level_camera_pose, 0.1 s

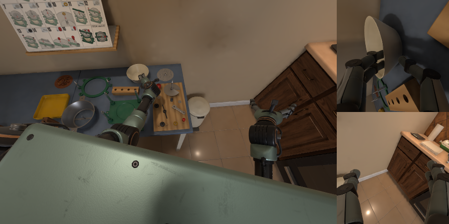R 464 501 292, 62 33 71, 78 -39 -49, 126, tips 0 -75 146, 12 74 147, -12 74 147. L -180 700 602, -40 54 74, 25 84 -48, 22, tips 0 20 145, 12 -19 147, -12 -19 147. Base. Head 13 63. Camera 746, 0 89 45, 100 0 0
R616625323562533571578461451126t500500500i500500500m500500500 L455675400460554574525584452022t500500500i500500500m500500500 B500500500 E500500

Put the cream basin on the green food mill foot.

L455675400460554574525584452016t500495500m500501500
